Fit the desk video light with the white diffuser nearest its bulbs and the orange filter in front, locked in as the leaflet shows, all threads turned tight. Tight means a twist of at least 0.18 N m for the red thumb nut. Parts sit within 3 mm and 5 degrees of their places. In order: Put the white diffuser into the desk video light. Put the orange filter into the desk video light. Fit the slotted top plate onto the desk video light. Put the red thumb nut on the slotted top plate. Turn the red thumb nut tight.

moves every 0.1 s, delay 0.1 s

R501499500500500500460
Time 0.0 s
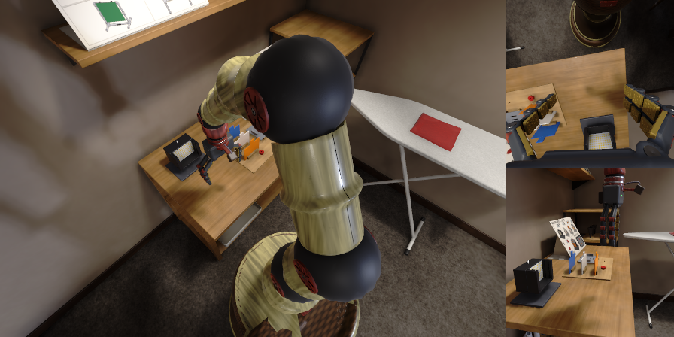C556 R470673369500600500424500435132e511537300

R502500506500496500460
R504501515500490500460
R507504530500481500500
R509507545500473500460
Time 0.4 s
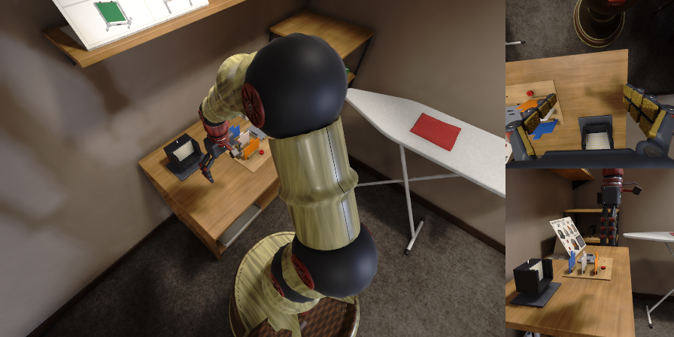C556 R471674374500600500431500428128e510537303

R511509555500466500460
R512510560500463500460
R513510561501462501460
R513510561501462501460
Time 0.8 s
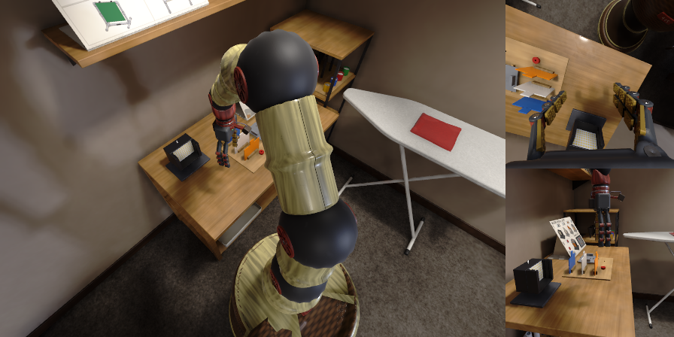C556 R475678396500600499473499404094e507543318

R512510560502462500460
R511511561502462500460
R511512561502461500460
R512513560502462500462
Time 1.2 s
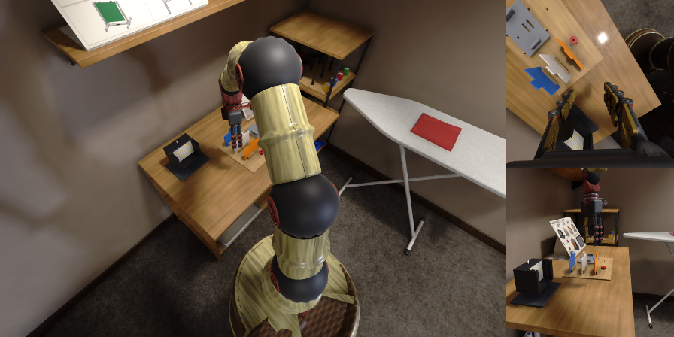C556 R480683422500600498528499404057e506554337

R511513555502465500500
R509512548502469500500
R506512535502476500500
R504511522502485500500
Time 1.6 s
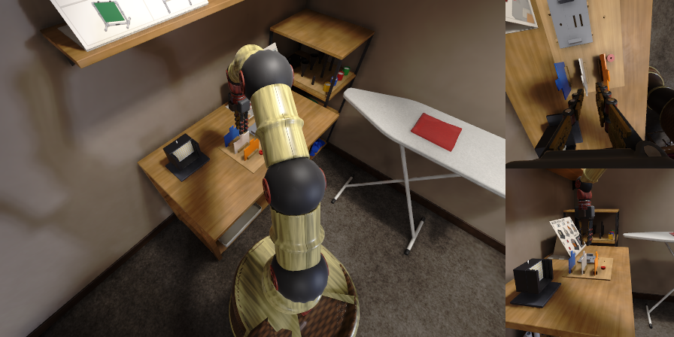C556 R484689443500600499570499428024e506568353

R502511510501493500500
R500510503
R499508499501499500500
hold
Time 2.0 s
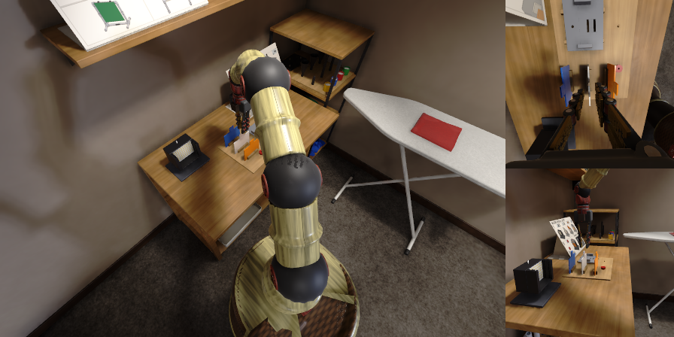C556 R485695448500600499576499435024e506574359

hold
hold
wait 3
R500497498
R500496497
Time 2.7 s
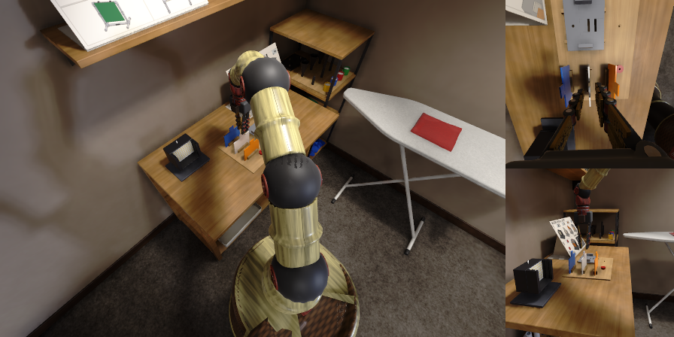C556 R484695448500600500577500436024e506574359

hold
hold
hold
R498508496500501500500
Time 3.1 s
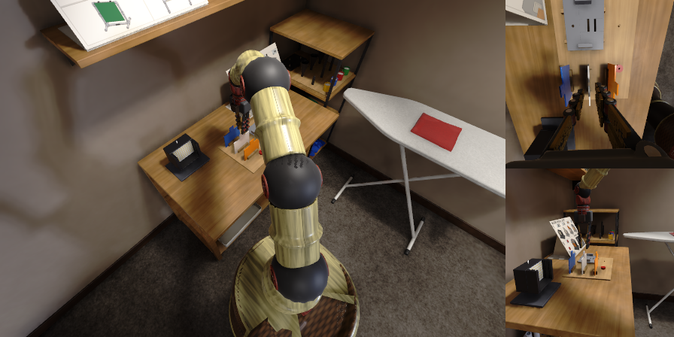C556 R484695448500600500577500436024e506574358

R496517494500501500476
R496522494
R498518497
R500510499
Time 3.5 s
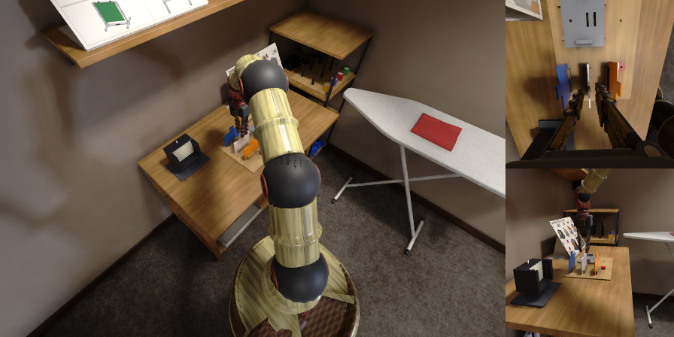C556 R483701446500600499576499435024e505576360

hold
hold
hold
hold
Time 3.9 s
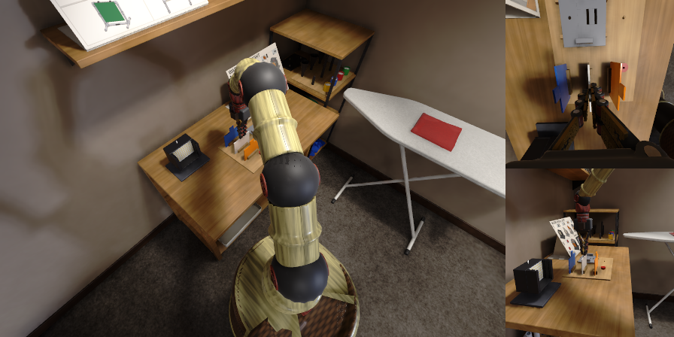C556 R483704446500600500576500435004e504578360

hold
hold
hold
R500488498
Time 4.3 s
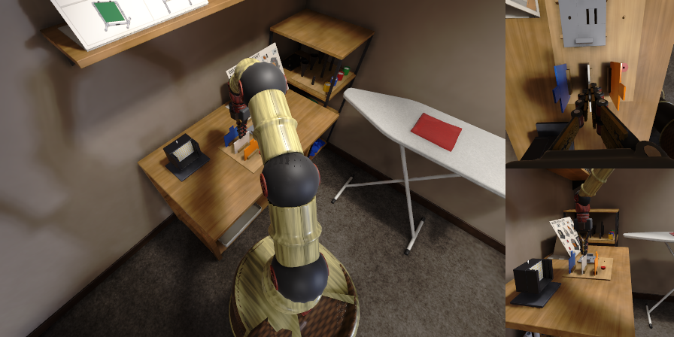C556 R483704446500600500576500435003e505578360

R499477498
R497463497
R493455494
R482449487
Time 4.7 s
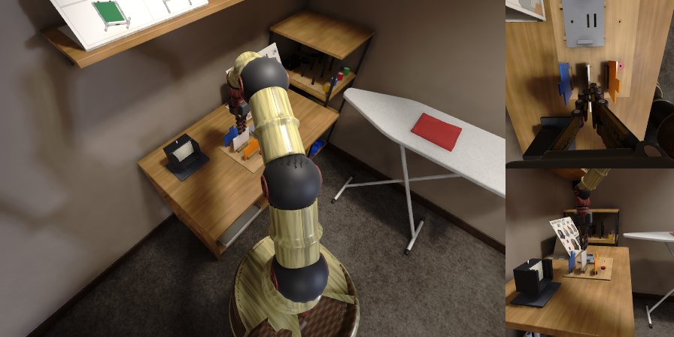C556 R482694446500600500576500435003e505574357

R470449480500501500500
R459455475
R452463473
R447472473
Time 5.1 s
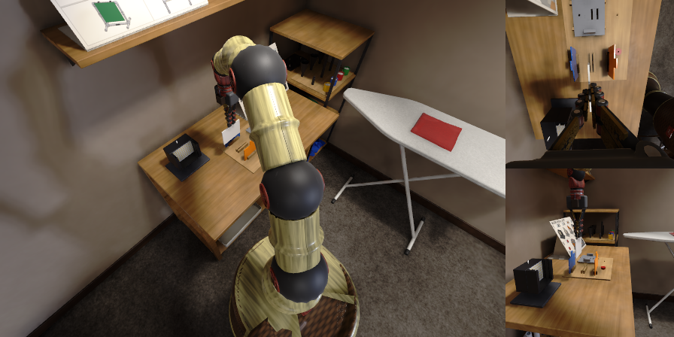C556 R469675438500600501575500434003e501563348

R444478473
R442483475
R441486476500501501500
R440491478
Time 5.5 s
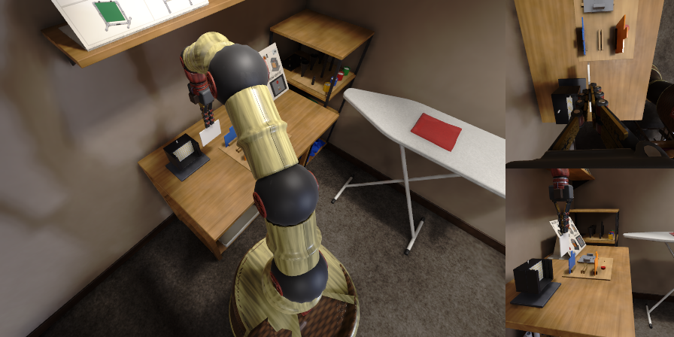C556 R446667428500600500575500434003e493559341

R441495480
R447499484500501500500
R457501488
R471503493
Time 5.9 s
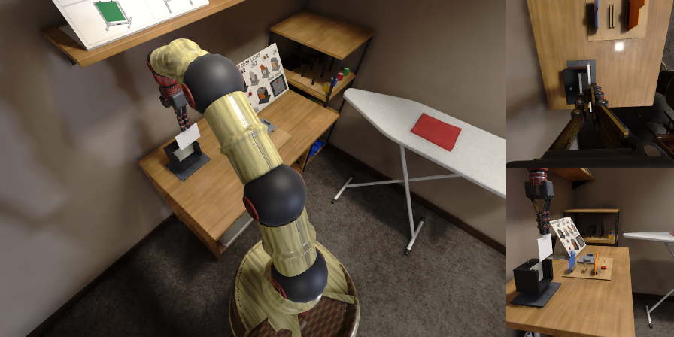C556 R423666420501600500574499433003e482562339

R483504496
R494503498
hold
R502498500500500501500
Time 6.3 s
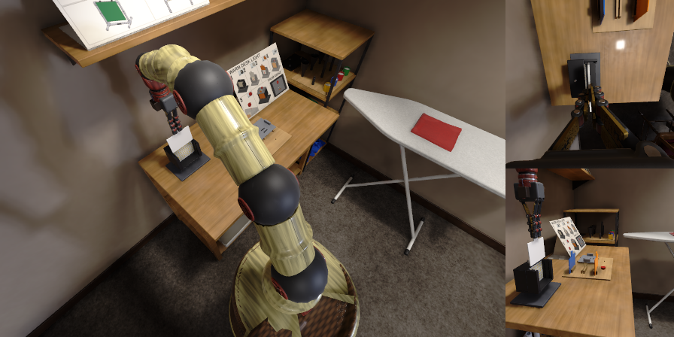C556 R416668419501600500574500433003e477565339

hold
hold
hold
hold
hold
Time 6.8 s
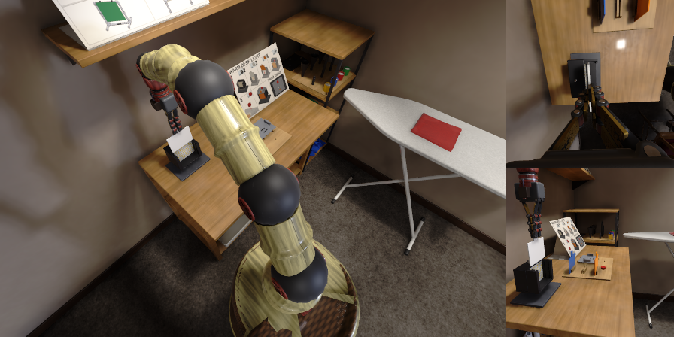C556 R416668419500600500574500433003e477565339

hold
hold
R503498500
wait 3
R501503499
R500507500
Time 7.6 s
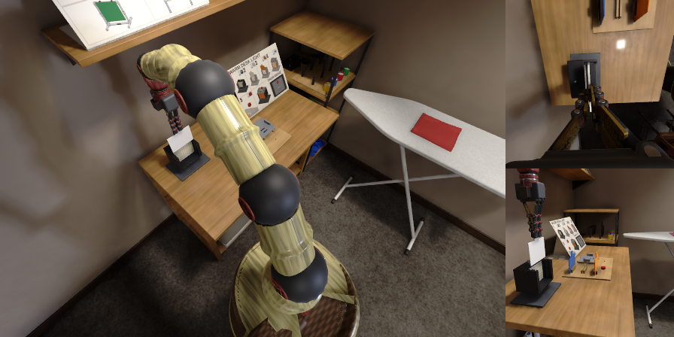C556 R417668419500600500574500433003e477565339

R500510500
R501510500
R502514499
R502519498
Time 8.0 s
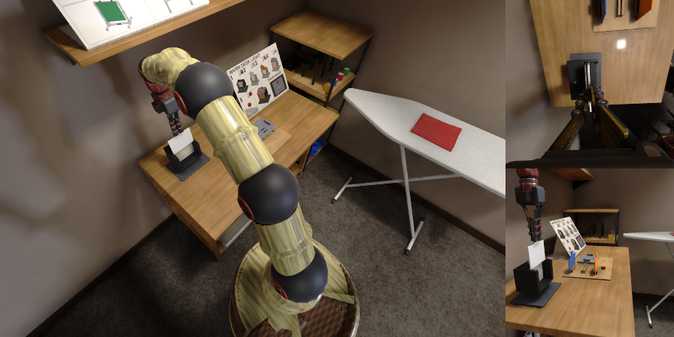C556 R417672419500600500574500433003e477566340

R502525499
R502527500
R502528500
R502527499
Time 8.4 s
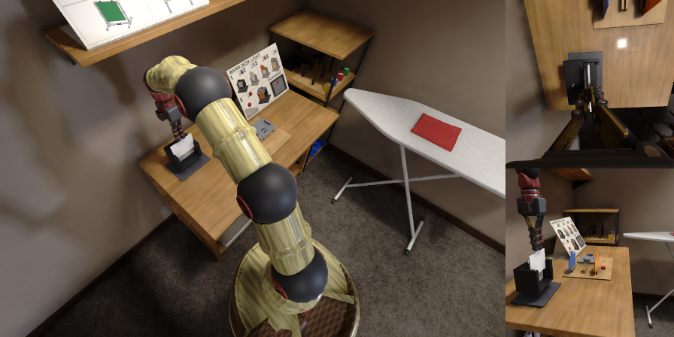C556 R417682419500600500574500433003e475570342

R502521499
R502515499
R502509499
R502507499
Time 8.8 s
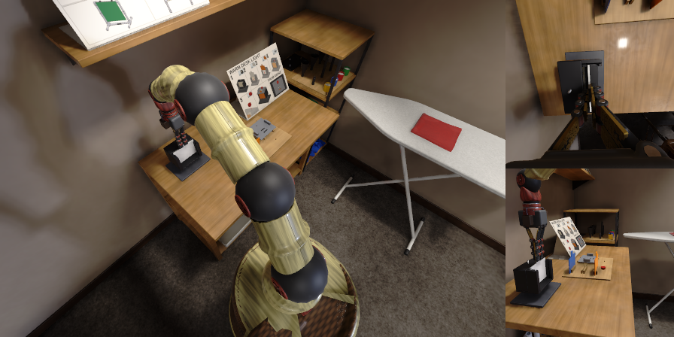C556 R417692419499600500574500433003e474574344

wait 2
R502500499
hold
R502500499500500499518
hold
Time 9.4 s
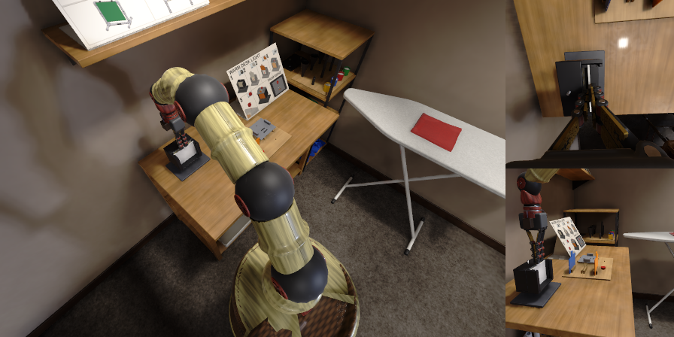C556 R416694419499600500574501433003e473575345

R502499499
hold
hold
hold
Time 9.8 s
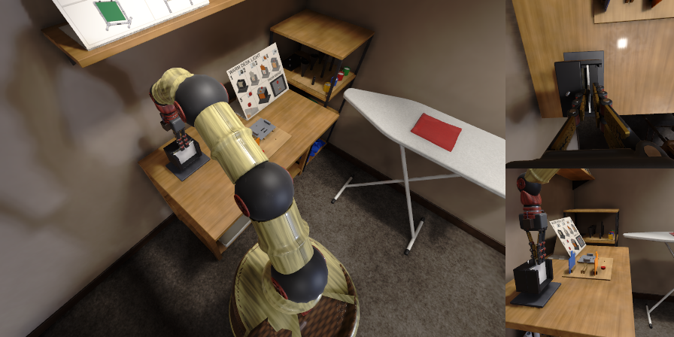C556 R417694419500600500574500433017e473575345

hold
hold
R501488500
R502476500
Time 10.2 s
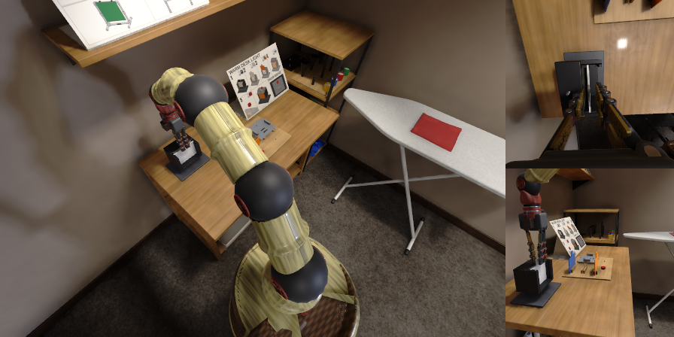C556 R417694419500600500574500433024e473575345

R509461501
R519455502
R536458507500499501500
R552468510
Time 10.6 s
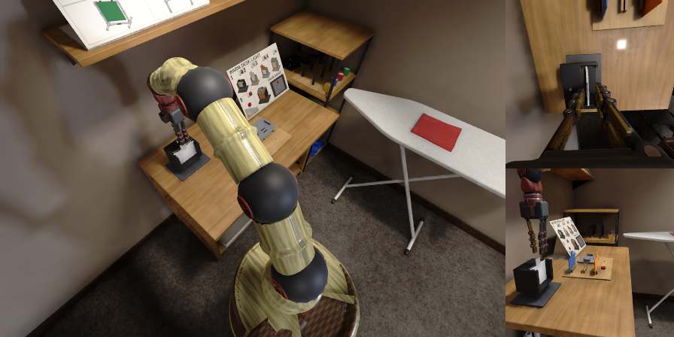C556 R420681420500600501574500433024e478568341

R563483512499499500500
R565493513
R566503513
R565507512
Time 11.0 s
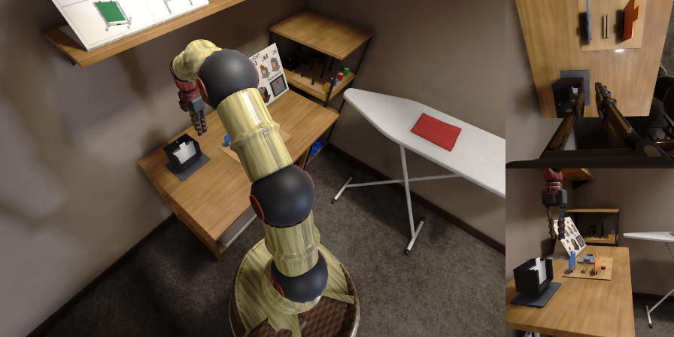C556 R443673425499600500575501434024e490560340

R565512511500499499500
R564514511
R563518511
R561519511
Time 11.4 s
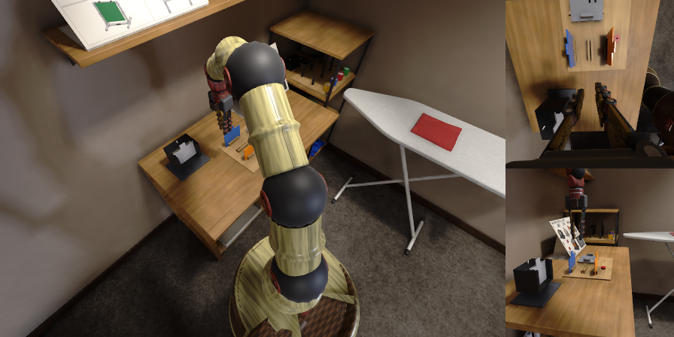C556 R469678430499600500576501435024e501559343

R555520510500499499500
R546519507
R531517504
R517515502
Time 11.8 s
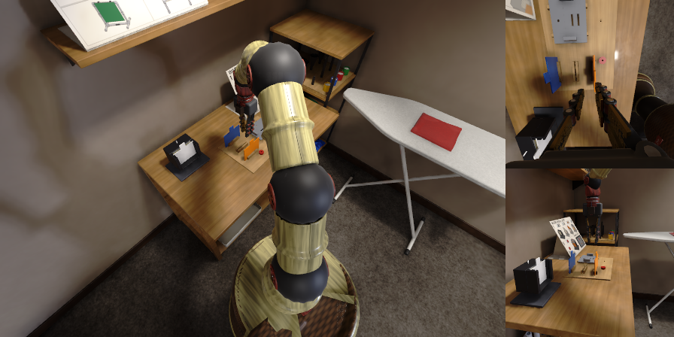C556 R492686435499600499576500436024e510562347

R507513500
R502511499
R500506498
hold
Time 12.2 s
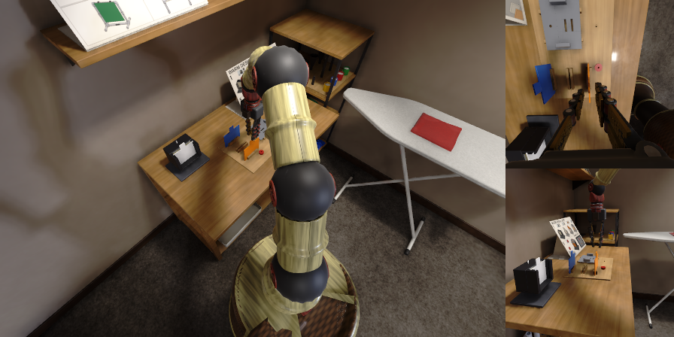C556 R497693436500600500576500436024e512564350

hold
hold
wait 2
R499499499
R498499499
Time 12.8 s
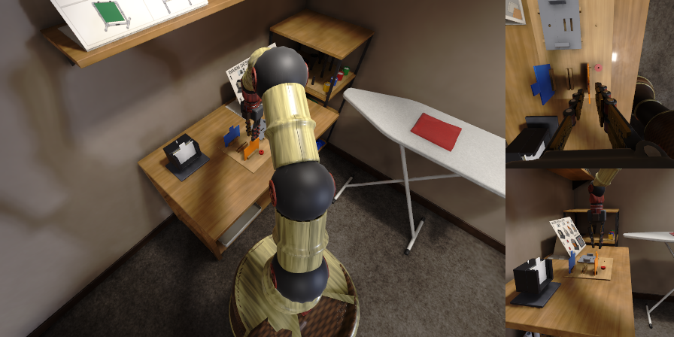C556 R497694436500600500576500436024e512565350

hold
hold
hold
R499504498
R499511498500501500500
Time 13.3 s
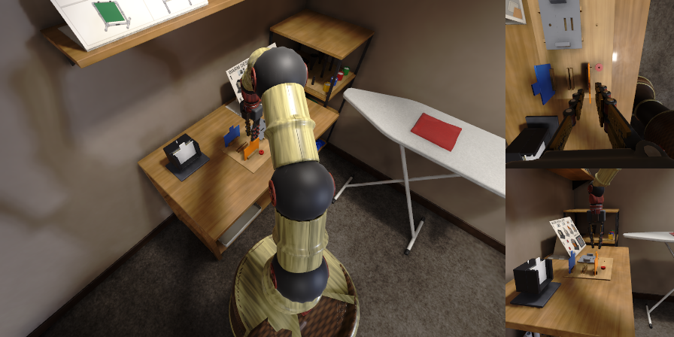C556 R496694436500600500576500436024e512565350

R499517499
R499517500501501500476
R499514499
R500510497
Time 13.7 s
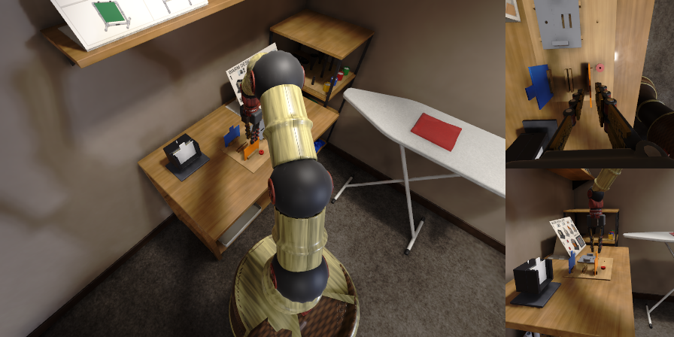C556 R496700436500600500576500435024e511568353

R500504498
R500501498
hold
hold
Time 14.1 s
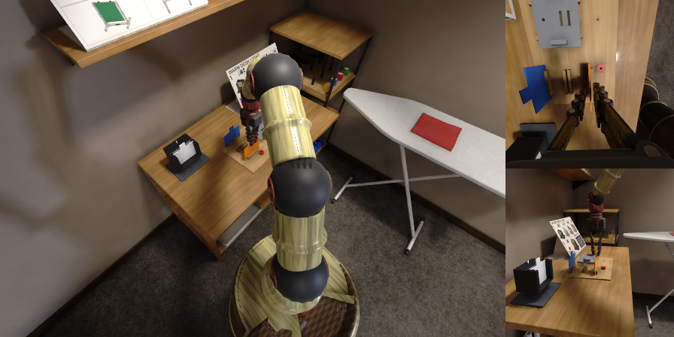C556 R496704436500600500576500434011e511570354

hold
hold
hold
hold
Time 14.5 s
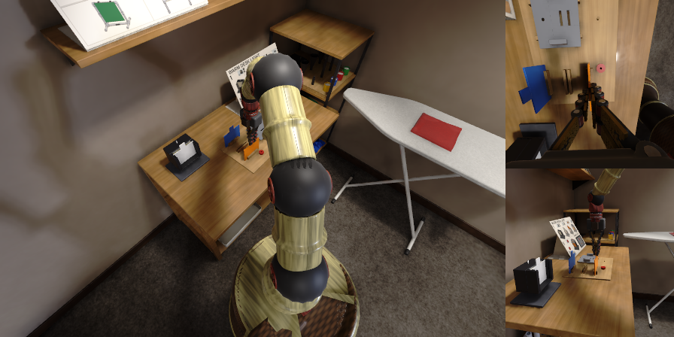C556 R496704436500600500576500434003e511570354

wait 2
R500488499
R499477499
R492465497
R482461494
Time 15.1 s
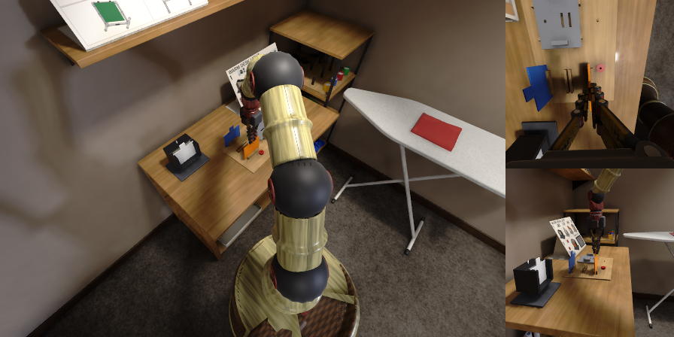C556 R496700435500600500576500435003e511568352

R466459491
R453463487
R445468485
R443472485
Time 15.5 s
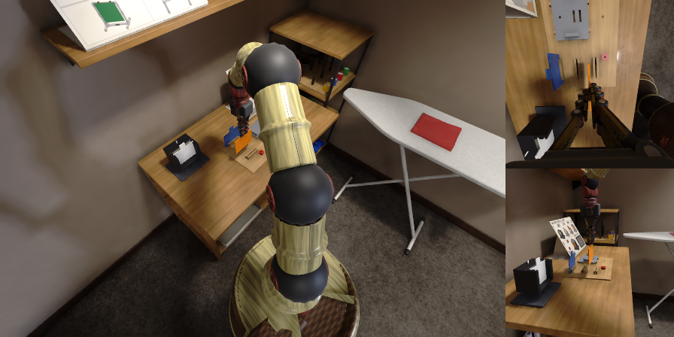C556 R483685433500600501575500434003e506560345

R442475484499501501500
R441477484
R440479484
R439481483
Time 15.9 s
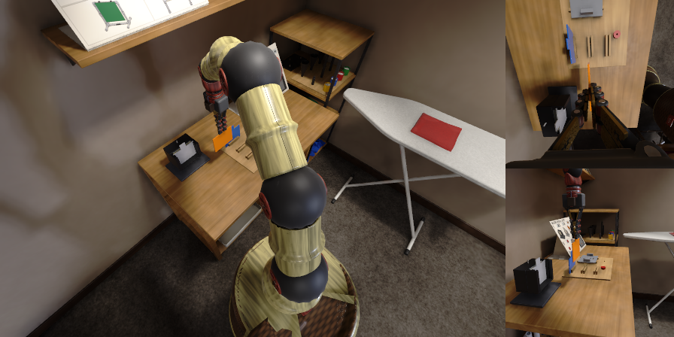C556 R459674426500600500575500434003e497558340

R439483483
R441485484500501500500
R449489486
R458493489
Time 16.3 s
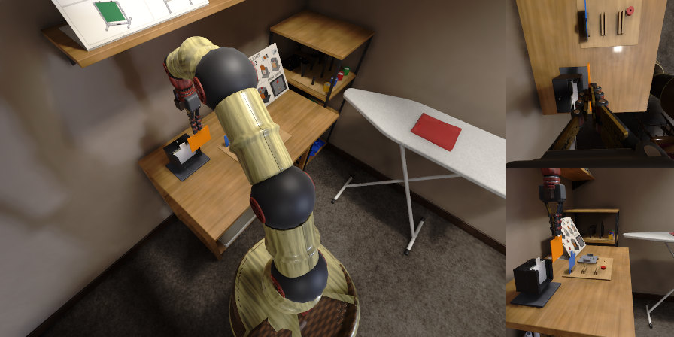C556 R434668420501600500575499433003e486559337

R471498492
R483501494
R494500497
hold
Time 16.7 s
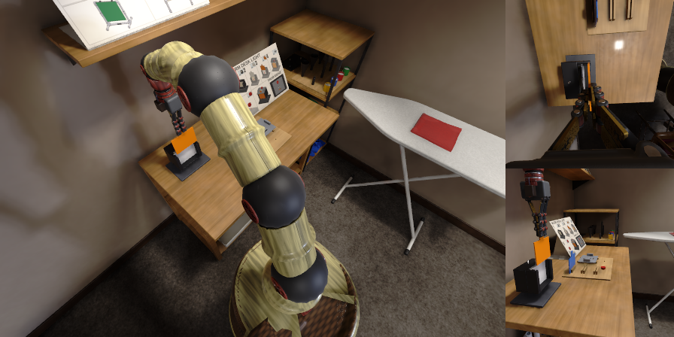C556 R421667416501600500574499433003e480562337

hold
R501498500
hold
hold
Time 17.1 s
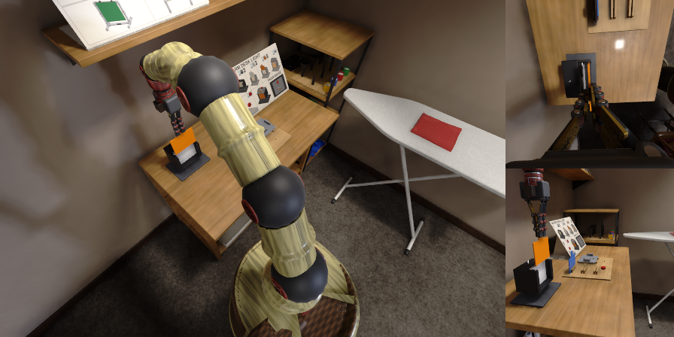C556 R420667416500600500574500433003e480562337

hold
hold
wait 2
R503498500
hold
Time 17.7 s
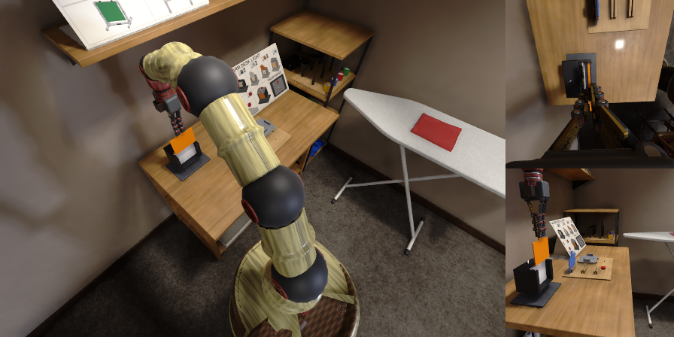C556 R420667416500600500574500433003e480562337

hold
hold
R500503499
R499508498
R500511498
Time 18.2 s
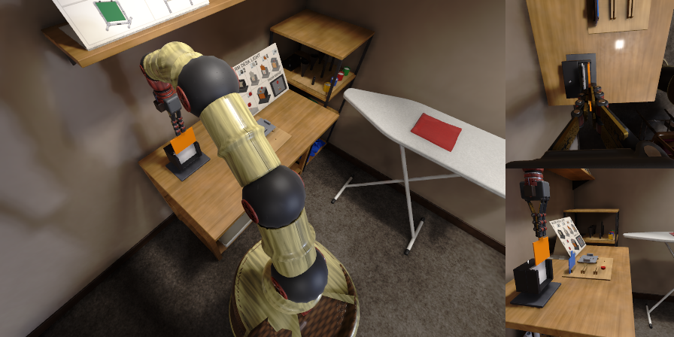C556 R420667416500600500574500433003e480562337

R501510499
R501513500
R501518499
R502526500
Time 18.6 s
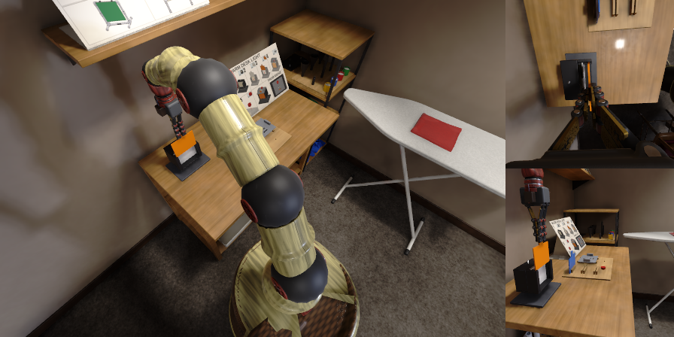C556 R420672416500600500574500433003e479564338

R502527500
R502528500
R502527500
R502523500
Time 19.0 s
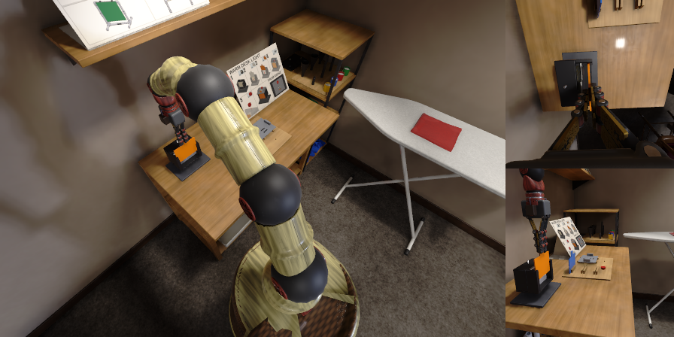C556 R420684416500600499574499433003e477568341

R502515500
R502510500
R502506500
R502503500
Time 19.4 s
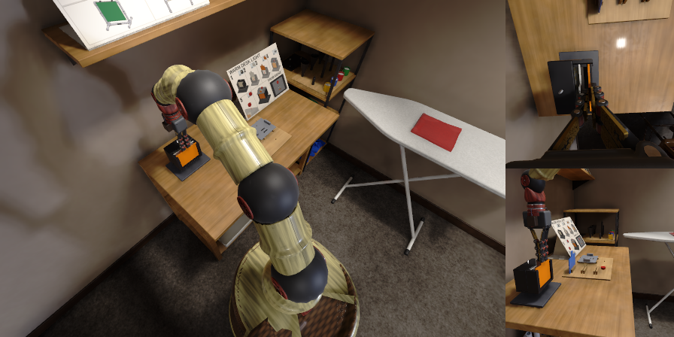C556 R420692416500600500574500433003e476572342

hold
hold
R503499500500500500510
R503499499500500500503
hold
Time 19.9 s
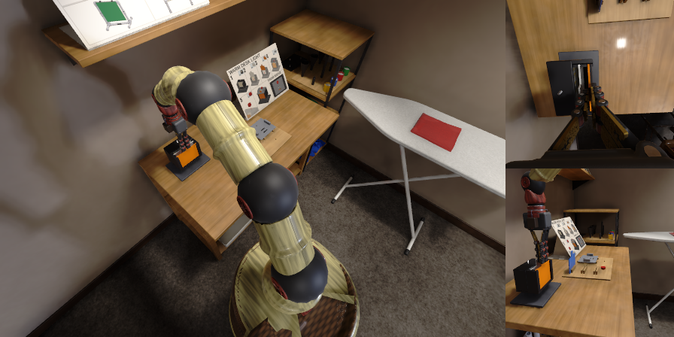C556 R420693416500600500574500433003e475572343

hold
hold
hold
hold
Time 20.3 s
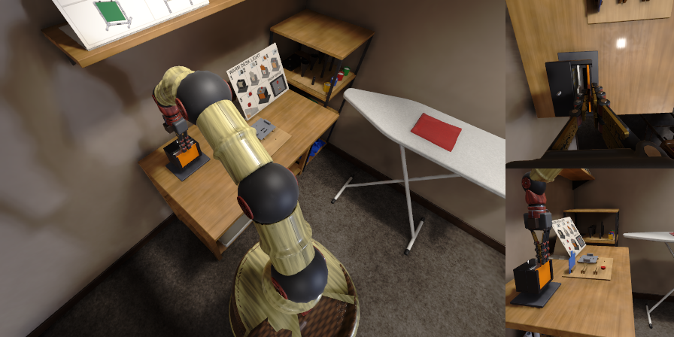C556 R420693416500600500574500433008e475572342

hold
hold
hold
R501488500
R503479501500500500540
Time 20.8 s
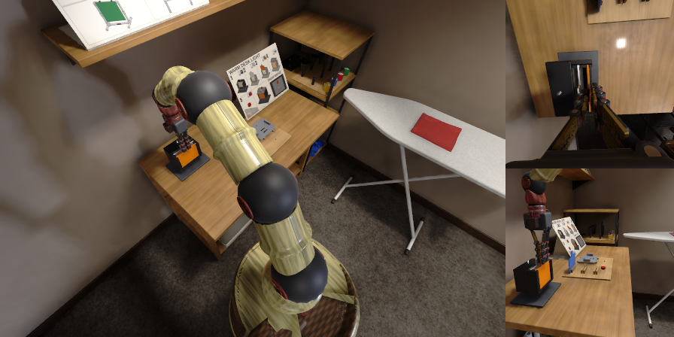C556 R420693416500600500574500433008e475572342

R510476506501504500540
R520483512500509500540
R534491524500517501540
R547499533500523500540
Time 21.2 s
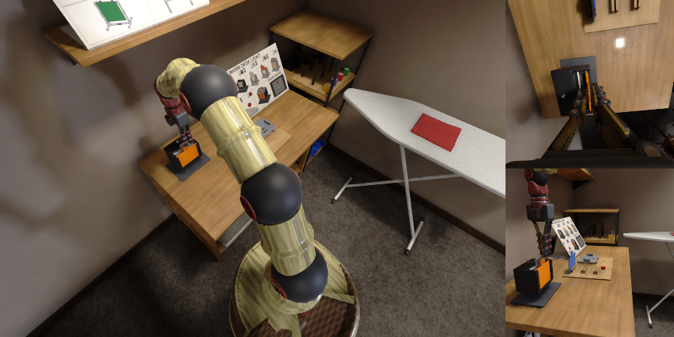C556 R425685420500600500568500427012e479568342

R554505537500526500540
R555507538500526500540
R555509537500526500540
R554512536500526499540
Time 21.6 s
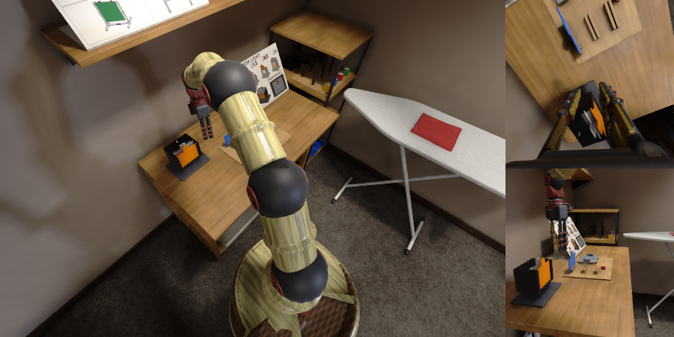C556 R447688435499600500537500407045e487571349

R553513536501526499540
R553514536501526499540
R553514537501526500540
R552515536501526500540
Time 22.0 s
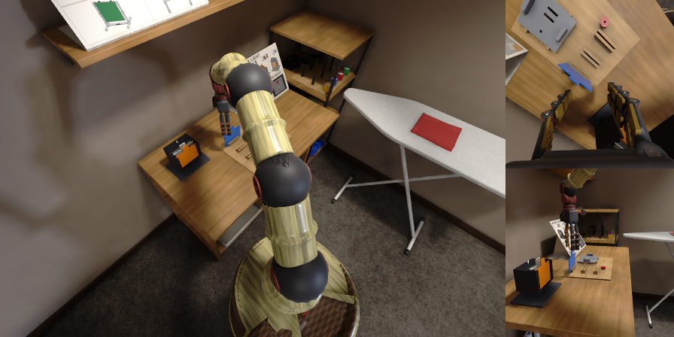C556 R469694451500600499500499400081e497578359

R552518535501526499540
R551519535501526499538
R551520535501525499500
R550521534501524499500
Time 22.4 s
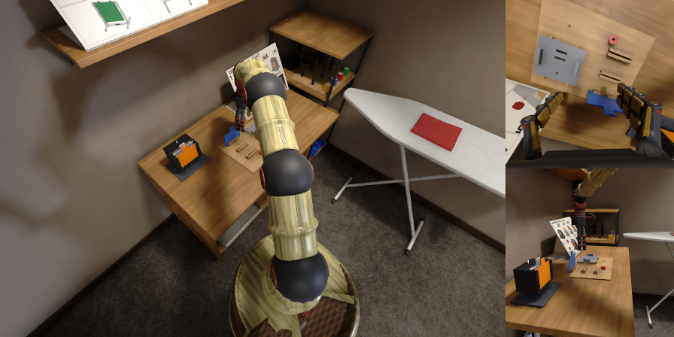C556 R490702466499600499463499407116e507590370

R544522530501522499500
R537522525501519500500
R524521516502512500500
R514519508502507499500
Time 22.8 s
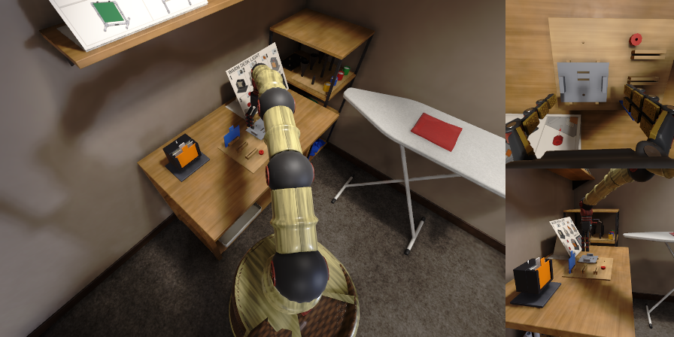C556 R507712478499600499437498423132e515607379

R504515501
R500511499
R499505499
hold
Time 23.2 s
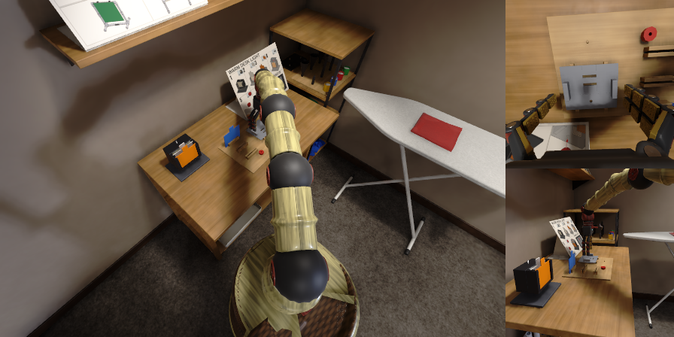C556 R509719480500600500434500425132e517614381

hold
hold
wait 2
R499498497
R498498496
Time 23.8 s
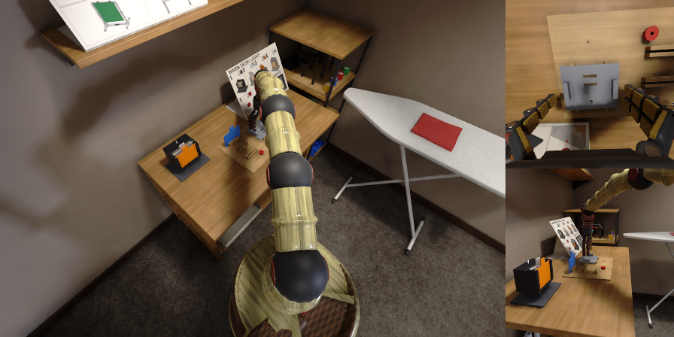C556 R509719480500600500434500425132e517615381

hold
hold
hold
hold
R500506498
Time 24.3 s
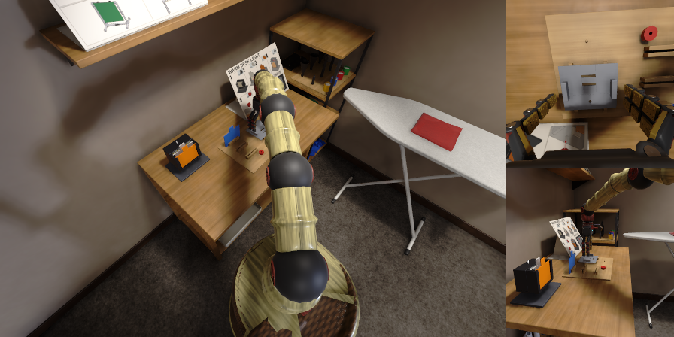C556 R509719480500600500434500425132e517614381

R500515498500499500500
R500520498
R500517499501499500480
R500509498
